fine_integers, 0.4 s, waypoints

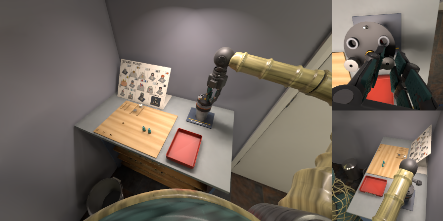R 638 -405 1076, 0 0 -100, -84 -55 0, 22. Base. Head -13 43. Camera 131 -20 1521, 71 -16 -68, -23 -97 0
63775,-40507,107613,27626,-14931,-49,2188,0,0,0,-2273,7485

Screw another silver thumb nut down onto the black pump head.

63814,-40486,107560,19666,-24446,-47,1268,4,1,4,-2265,7484
